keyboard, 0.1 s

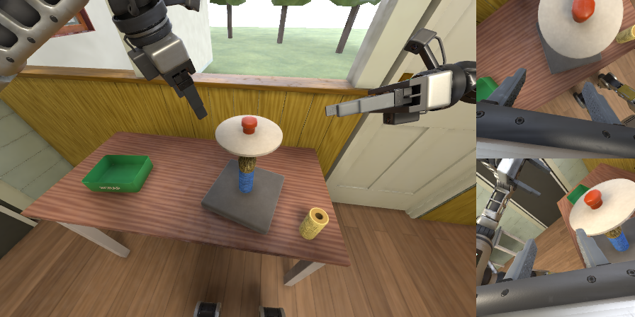R 188 144 278, -95 31 9, 23 46 85, 60. L -101 146 323, 19 94 28, 59 12 -80, 85. Base. Head 3 44. Camera 601, 0 70 71, 100 0 0

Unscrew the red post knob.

R> a1 f8 w3 k3 e2 j2 L> d20 f5 w11 k3 e2 j2
